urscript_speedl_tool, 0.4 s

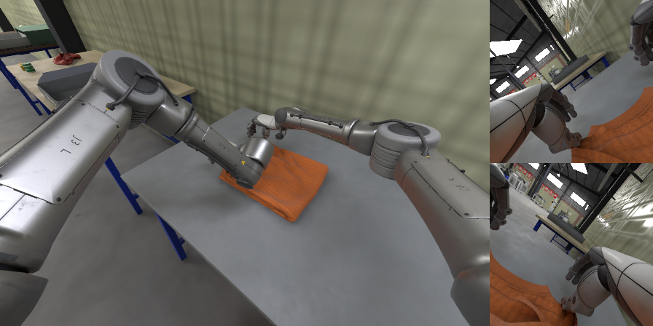R 44 509 725, -29 93 24, -72 -37 59, 31, tips 15 27 134, 25 74 135, 7 74 135, -12 74 131. L -87 510 563, -29 93 24, 71 37 -59, 29, tips 15 -28 134, 25 -73 135, 6 -73 135, -11 -74 131. Base. Head 0 42. Camera 1363, 0 67 74, 100 0 0

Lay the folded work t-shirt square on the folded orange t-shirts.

speedl(in_tool([-0.002, 0.011, -0.038, 0.05, 0.01, 0.00]), a=5) # right
rq_move(165) # right
set_thumb([0.000, -0.010, 0.000]) # right
set_index([0.000, 0.013, 0.000]) # right
set_middle([0.000, 0.011, 0.000]) # right
set_ring([0.000, 0.012, 0.000]) # right
speedl(in_tool([0.002, -0.012, -0.039, -0.05, 0.00, 0.00]), a=5) # left
rq_move(167) # left
set_thumb([-0.002, 0.013, 0.000]) # left
set_index([0.000, -0.013, 0.000]) # left
set_middle([0.000, -0.013, 0.000]) # left
set_ring([0.000, -0.012, -0.002]) # left
set_base([0.000, 0.000, 0.000])
set_head([0.00, 0.00])
